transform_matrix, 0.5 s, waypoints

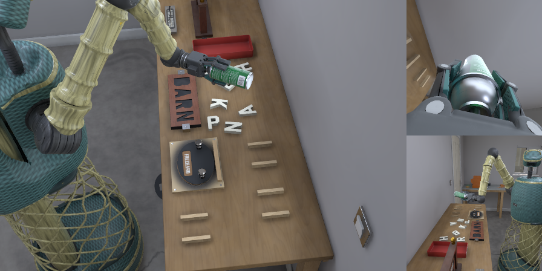R 705 -265 318, 51 -86 -1, 1 -1 100, 64. Camera 7 -1323 1470, 31 56 -77, 85 -53 -4
matrix: 0.860 0.008 0.511 0.705 0.511 -0.006 -0.860 -0.265 -0.003 1.000 -0.009 0.318; gripper: 0.064

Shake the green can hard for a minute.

matrix: 0.857 0.005 0.515 0.664 0.515 -0.001 -0.857 -0.201 -0.004 1.000 -0.004 0.321; gripper: 0.054
